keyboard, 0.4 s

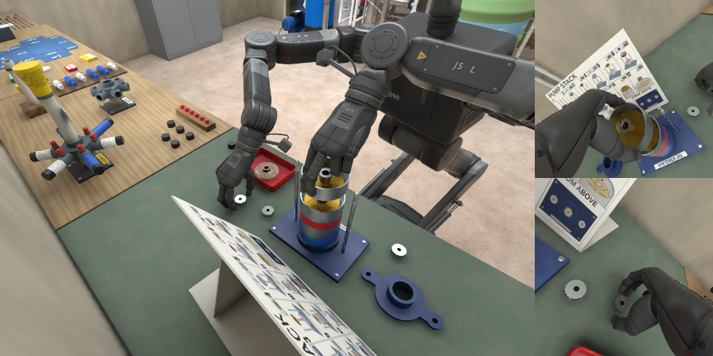R -101 566 518, 0 100 -1, -69 0 -72, 44, tips 15 17 125, 24 76 125, 6 76 125, -10 40 66, -21 39 59. L 90 371 394, -3 100 -1, 69 2 72, 84, tips 15 2 125, 24 -99 127, 6 -96 126, -10 -43 56, -22 -42 50. Camera 583, -3 69 72, 100 5 0

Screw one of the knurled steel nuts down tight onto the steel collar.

R> x1 L> d1 f27 w2 x15
